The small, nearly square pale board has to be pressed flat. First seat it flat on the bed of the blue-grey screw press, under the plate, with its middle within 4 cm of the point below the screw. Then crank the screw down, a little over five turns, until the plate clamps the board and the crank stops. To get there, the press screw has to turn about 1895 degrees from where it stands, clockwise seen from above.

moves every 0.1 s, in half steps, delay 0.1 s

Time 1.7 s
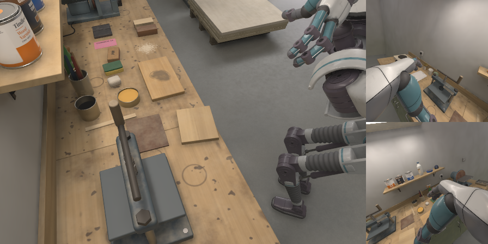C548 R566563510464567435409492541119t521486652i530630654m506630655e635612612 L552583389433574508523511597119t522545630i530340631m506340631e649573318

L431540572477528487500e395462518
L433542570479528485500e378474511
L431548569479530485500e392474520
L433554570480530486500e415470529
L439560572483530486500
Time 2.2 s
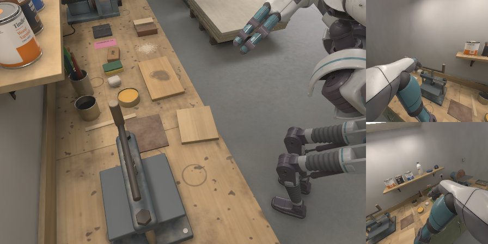C548 R566563510464567435409492541119t521486652i530630654m506630655e635612612 L535595407445584506548525584119t522545630i530340631m506340631e624563325

L443566570484530484500e398494522
L443572565486532485500e384510513
L442580560487532484500e398512515
L447584556489530485500e417504523
L455588554490530483500
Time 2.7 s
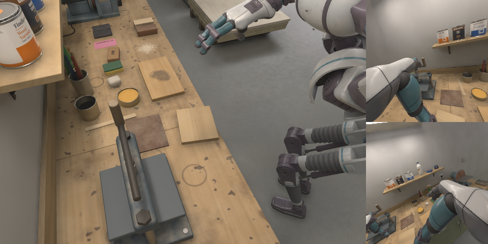C548 R566563510464567435409492541119t521486652i530630654m506630655e635612612 L520613424460591506572528564119t522545630i530340631m506340631e599561332

L462590552491530484500
L462598544493528485500
L463602536494526484500
L466606528494526484500
L471608524494524484500
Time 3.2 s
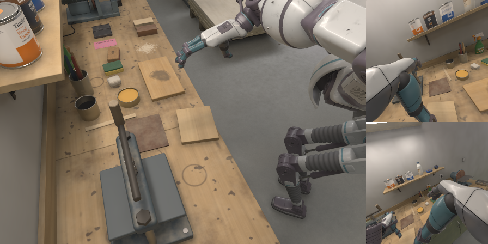C548 R566563510464567435409492541119t521486652i530630654m506630655e635612612 L512635435473596505587522544119t522545630i530340631m506340631e584563337

L477610516496522485500
L479610505497520486500
L483612493496518488500
L486612485495516487500
L488606482495514487500
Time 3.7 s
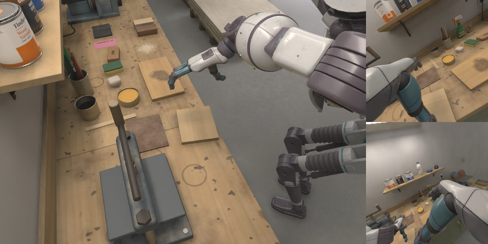C548 R566563510464567435409492541119t521486652i530630654m506630655e635612612 L506666438489599503597510524119t522545630i530340631m506340631e566574339

L491596482495512489500
L494576484497510493500
L496554488498506496500
L498530492499502497500
hold
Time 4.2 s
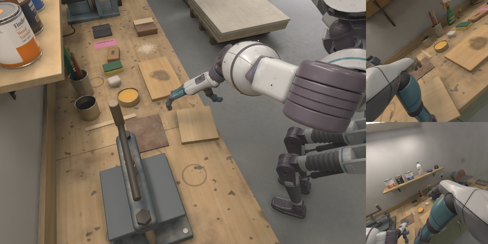C548 R566563510464567435409492541119t521486652i530630654m506630655e635612612 L505686434497600500599503515119t522545630i530340631m506340631e559583337

L500502500500500500500
hold
Lt500499500i500501501
L499506497t500496503i500504504m500503504
L502516497t500494504i500505505m500505505
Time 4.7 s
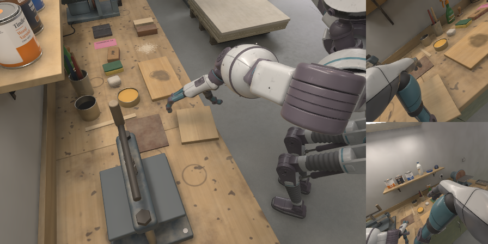C548 R566563510464567435409492541119t521486652i530630654m506630655e635612612 L505687434497600500599503515119t522545630i530340631m506340631e559583337

L503530495i500505505m500505505
L503542495t500496504i500505505m500505505
L503550495t500498504i500501501m500499500
L502548497t500494504i500505503m500502501
L501540498t500500501i500503502m500502502
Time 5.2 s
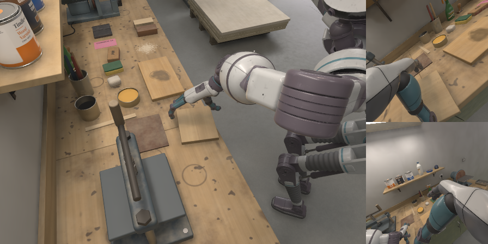C548 R566563510464567435409492541119t521486652i530630654m506630655e635612612 L505695432497600500599503515119t522538636i530347638m506346638e556587337

L502530501t500497503i500506505m500507506
L502518501t500495504i500507506m500509507
Lt500491506i500510508m500510508
L498502499t500491505i500511507m500510507
Li500507504m500511507
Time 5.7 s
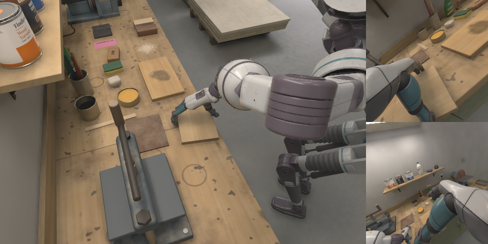C548 R566563510464567435409492541119t521486652i530630654m506630655e635612612 L505702432497600500599503515119t522529643i530357646m506357647e552590339

Lt500499500i500507502m500502499
Lt500489504i500514504m500504498
Lt501475509i499520505m500508499
Lt501474509i499520506
Lt500471509i499525508m500513504
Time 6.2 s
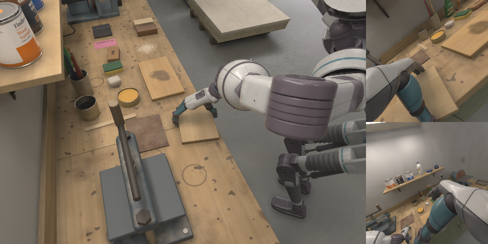C548 R566563510464567435409492541119t521486652i530630654m506630655e635612612 L505702432497600500599503515119t522527644i530362648m506361647e552590339

Lt500469508
hold
Lm500511503
hold
L500494500498500496500
